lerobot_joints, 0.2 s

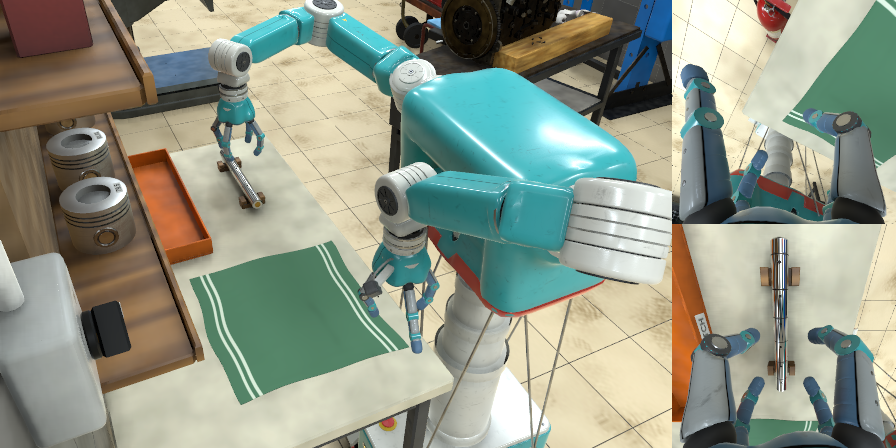R joints 71 94 -60 110 101 -89 -105, 413 -432 104, 0 -1 -100, -75 66 0, 71, tips 0 -42 123, 42 0 123, 0 42 123, -42 0 123. L joints 130 69 -107 134 -62 67 68, 322 193 142, -1 0 -100, 99 -16 -1, 59, tips 0 36 123, 93 0 112, 0 -36 123, -93 0 111. Torso joints 330. Base. Camera 666 783 814, -30 -74 -60, -93 37 1
{"right_j1.pos": 70.6, "right_j2.pos": 93.7, "right_j3.pos": -60.3, "right_j4.pos": 110.0, "right_j5.pos": 101.2, "right_j6.pos": -88.8, "right_j7.pos": -104.6, "right_grip.pos": 57, "right_thumb_x.pos": 0.0, "right_thumb_y.pos": -42.5, "right_thumb_z.pos": 123.3, "right_index_x.pos": 42.3, "right_index_y.pos": 0.0, "right_index_z.pos": 123.2, "right_middle_x.pos": 0.0, "right_middle_y.pos": 42.3, "right_middle_z.pos": 123.2, "right_ring_x.pos": -42.3, "right_ring_y.pos": 0.0, "right_ring_z.pos": 123.2, "left_j1.pos": 130.1, "left_j2.pos": 69.0, "left_j3.pos": -107.4, "left_j4.pos": 133.6, "left_j5.pos": -62.4, "left_j6.pos": 67.0, "left_j7.pos": 67.9, "left_grip.pos": 47, "left_thumb_x.pos": 0.0, "left_thumb_y.pos": 36.1, "left_thumb_z.pos": 123.1, "left_index_x.pos": 92.6, "left_index_y.pos": 0.0, "left_index_z.pos": 111.7, "left_middle_x.pos": 0.0, "left_middle_y.pos": -36.2, "left_middle_z.pos": 123.0, "left_ring_x.pos": -92.9, "left_ring_y.pos": 0.0, "left_ring_z.pos": 111.4, "t1.pos": 330.1, "forward.pos": 0.0, "left.pos": 0.0, "turn_left.pos": 0.0}

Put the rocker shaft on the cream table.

{"right_j1.pos": 69.9, "right_j2.pos": 93.2, "right_j3.pos": -60.6, "right_j4.pos": 109.9, "right_j5.pos": 100.5, "right_j6.pos": -87.9, "right_j7.pos": -104.6, "right_grip.pos": 57, "right_thumb_x.pos": 0.0, "right_thumb_y.pos": -42.4, "right_thumb_z.pos": 123.3, "right_index_x.pos": 42.6, "right_index_y.pos": 0.0, "right_index_z.pos": 123.3, "right_middle_x.pos": 0.0, "right_middle_y.pos": 42.6, "right_middle_z.pos": 123.3, "right_ring_x.pos": -42.6, "right_ring_y.pos": 0.0, "right_ring_z.pos": 123.3, "left_j1.pos": 129.5, "left_j2.pos": 72.4, "left_j3.pos": -110.3, "left_j4.pos": 137.3, "left_j5.pos": -65.7, "left_j6.pos": 65.5, "left_j7.pos": 75.9, "left_grip.pos": 47, "left_thumb_x.pos": 0.0, "left_thumb_y.pos": 36.4, "left_thumb_z.pos": 123.1, "left_index_x.pos": 96.2, "left_index_y.pos": 0.0, "left_index_z.pos": 108.4, "left_middle_x.pos": 0.0, "left_middle_y.pos": -35.7, "left_middle_z.pos": 123.4, "left_ring_x.pos": -95.2, "left_ring_y.pos": 0.0, "left_ring_z.pos": 109.2, "t1.pos": 330.1, "forward.pos": -0.1, "left.pos": 0.0, "turn_left.pos": 0.0}
